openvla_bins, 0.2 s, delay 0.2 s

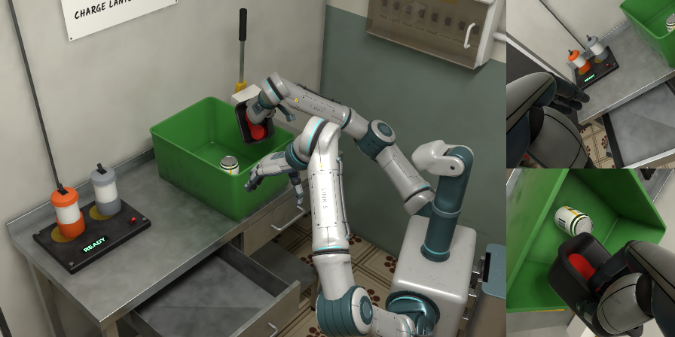R 46 -163 1883, 33 -1 94, -83 47 30, 0, tips 17 43 121, 22 58 122, 4 53 123, -12 53 119, -27 53 107. L 55 52 1358, 0 80 60, 83 33 -45, 93, tips 15 10 122, 21 -103 119, 4 -105 123, -13 -106 119, -28 -102 98. Camera 2205, 0 -80 -60

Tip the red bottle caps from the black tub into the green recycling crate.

127 128 125 151 133 113 0 128 128 128 128 128 128 128 128 128 128 128 128 128 128 128 128 128 128 128 128 128 255 128 128 128 128 128 128 128 128 128 128 128 128 128 128 128
